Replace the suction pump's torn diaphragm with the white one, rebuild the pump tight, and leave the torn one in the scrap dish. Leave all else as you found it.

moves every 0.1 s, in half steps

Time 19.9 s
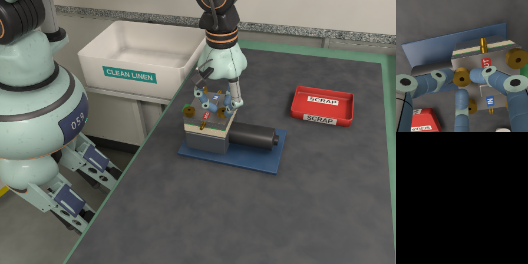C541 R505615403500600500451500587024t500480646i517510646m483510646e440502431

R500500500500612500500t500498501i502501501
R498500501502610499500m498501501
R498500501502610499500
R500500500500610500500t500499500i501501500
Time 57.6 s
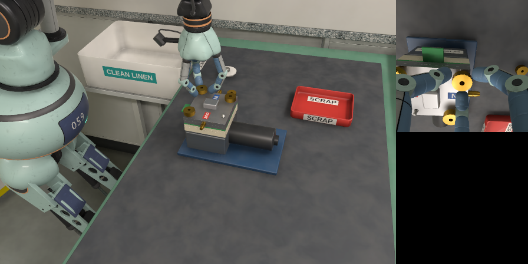C541 R494617426500600500571500570030t500477646i520512647m480512646e432495440

R500500500500610500500
R500500500500612500500
R500500500500610500500
R500500500502612499500
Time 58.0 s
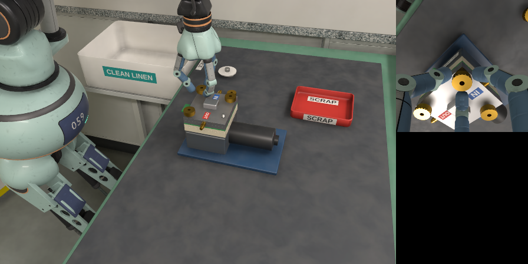C541 R494617426500600500599500484030t500477646i520512647m480512646e433495440

R500500500502612499500
R500500500500608500500
R500500500501610502500
R500500500502610499500
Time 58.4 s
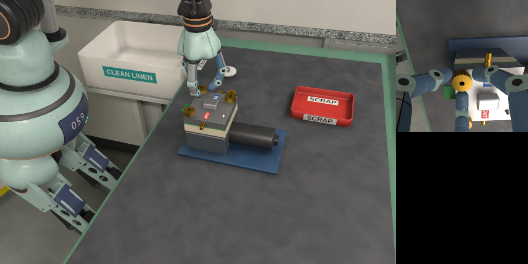C541 R494617426500600500553500415030t500477646i520512647m480512646e433495440

R500500500502610499500
R500500500500610500500
R500500500500610500500
R500500500500608500500
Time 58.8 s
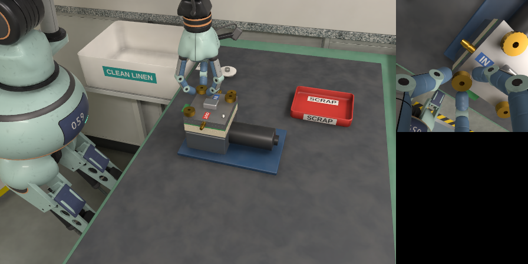C541 R494617426500600500473500404030t500477646i520512647m480512646e433495440

R500500500500610500500
R500500500500610500500
R500500500502602499500
R500500500502564499500
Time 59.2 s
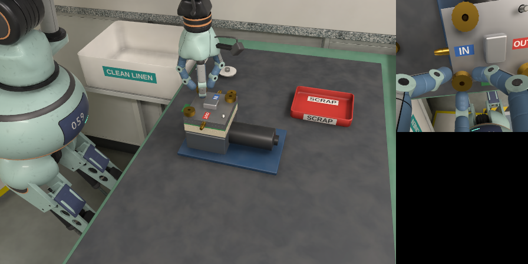C541 R494617426500600500416500446030t500477646i520512647m480512646e432495440

R500500500500524500500
hold
hold
hold
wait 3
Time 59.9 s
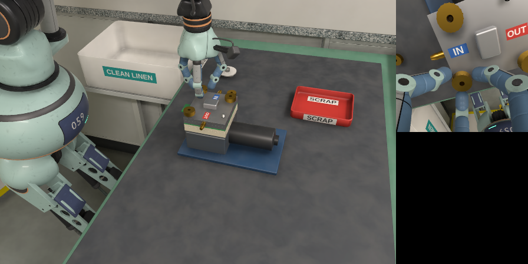C541 R494617426500600500407500463030t500477646i520512647m480512646e433495440

hold
R500502500500498500500t500505500i495497500m503498501
hold
R500500500500496500500m504498500
R500498500500488500500t500505500m505497500
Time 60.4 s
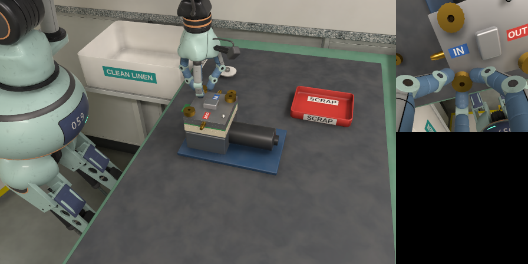C541 R494618426500600500408500461023t500481647i517510647m482510647e433495440

R500500500500450500500t500499500i499500500m505497500
R500500500500412500500t500504498i494496497m505497497
R500500500500394500500t500510495i486491493m513494493
R500500500500388500500t500516492i480487487m519491488
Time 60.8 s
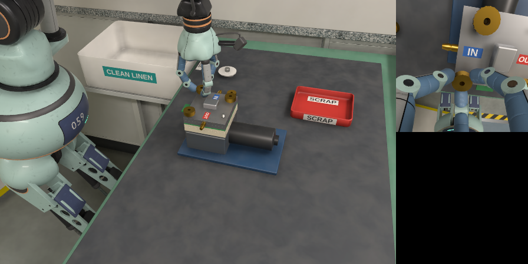C541 R494618426500600500443500418020t500482646i515510647m484508647e433495440

R500500500500390500500t500516492i479486487m520491488
R500498500499390498500i480486487m520491488
R500498500499388498500
R500498500498390501500m520492489
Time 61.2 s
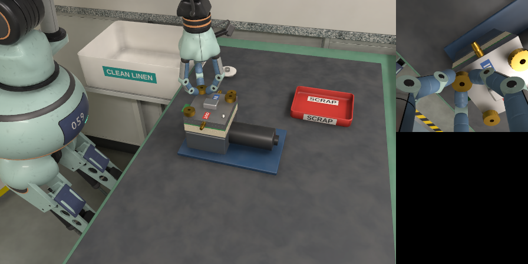C541 R494618426500600500523500403019t500483646i515509646m484508646e432495440

R500498500498392501500
R500498500500392500500
R500498500500388500500
R500498500500388500500
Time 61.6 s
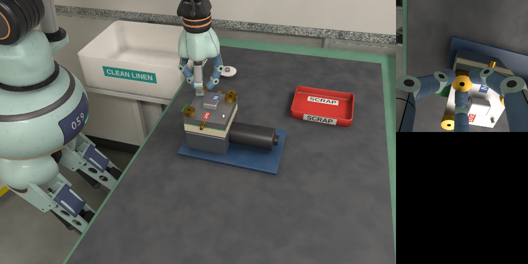C541 R494618426500600500582500443019t500483646i515509646m485508646e433495440

R500498500500390500500
R500498500498390501500
R500498500498390501500
R500498500500388500500
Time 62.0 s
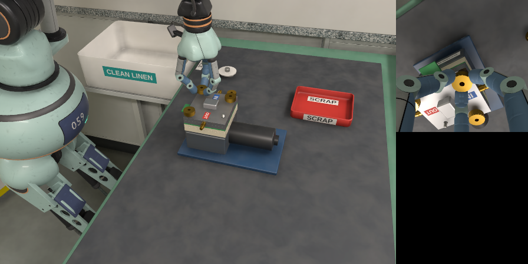C541 R494618426500600500598500522019t500482646i515509646m485508646e433495440

R500498500500388500500i481486488
R500498500499390498500
R500498500499390498500
R500498500500390500500
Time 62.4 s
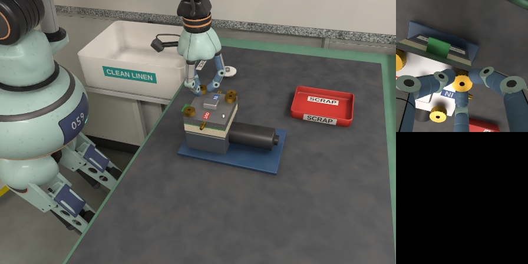C541 R494618426500600500549500587019t500482646i515509647m485508646e432495440

R500498500498388501500
R500498500497388500500
R500498500500388500500
R500498500500388500500
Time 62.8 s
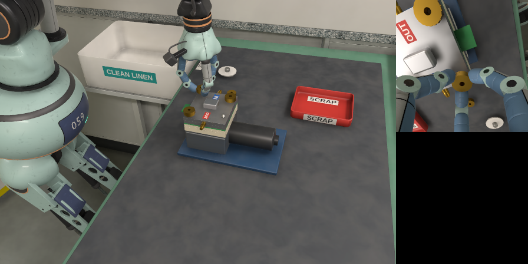C541 R494618426500600500458500591019t500482646i515509647m485508646e433495440

R500500500500392500500
R500498500500398500500
R500498500500436500500
R500500500499478498500
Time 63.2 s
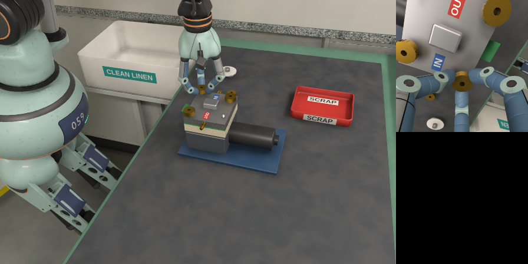C541 R494618426500600500410500544019t500483646i515509647m485508646e433495440

hold
R500498500500500500500
hold
hold
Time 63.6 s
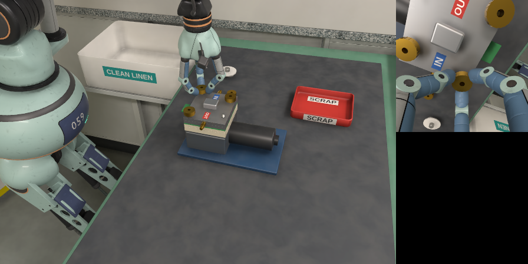C541 R494618426500600500409500542019t500483646i515509647m485508646e433495440

R500498500500502500500t500511495i485489491m515494492
R500498500500512500500t500504499i495496498m505498498
R500500500502550499500t500499500i501501500m499500500
R500500500502588499500t500497500i502502500m497501500
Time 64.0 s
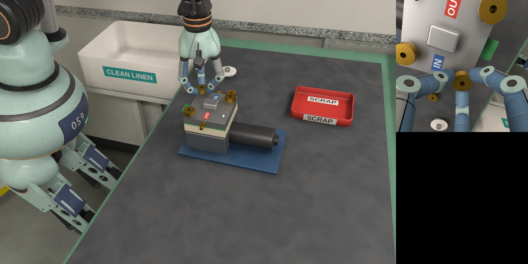C541 R494617426500600500418500557021t500482647i517509647m485509646e432495440

R499500498500606500500t500496500i503502500m496501500
R500500500500610500500
R500500500500610500500t500499500i501501500m498501500
R500500500501610502500t500499500i501501500
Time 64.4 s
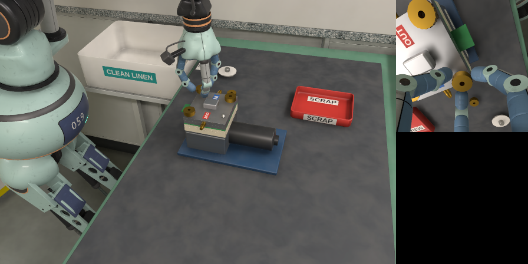C541 R494617426500600500485500599028t500478647i520511647m481510646e432495440

R500500500503612500500m499501500
R500500500502610499500t500499500
R500500500500610500500
R500500500500610500500
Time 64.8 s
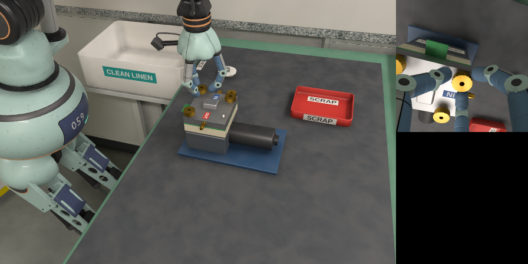C541 R494617426500600500564500577030t500477646i520511647m480511646e432495440

R500500500500610500500
R500500500500610500500
R500500500502610499500
R500500500502610499500
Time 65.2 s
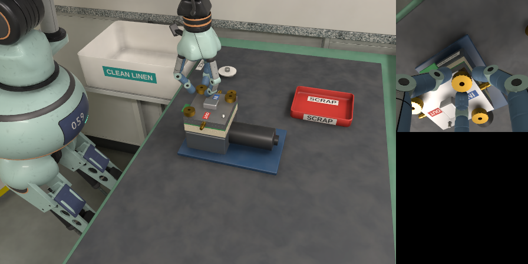C541 R494617426500600500600500504030t500477646i520511647m480511646e432495440

R500500500501610502500
R500500500501612502500
R500500500500610500500
R500500500502610499500
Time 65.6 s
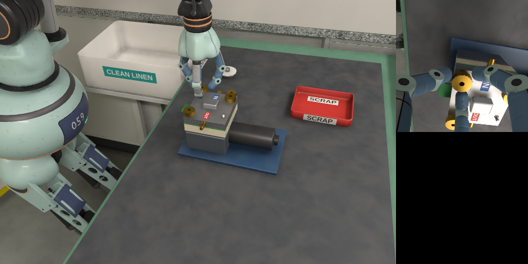C541 R494617426499600500570500428030t500477646i520511647m480511646e433495440

R500500500502610499500
R500500500500610500500
R500500500500610500500
R500500500500612500500
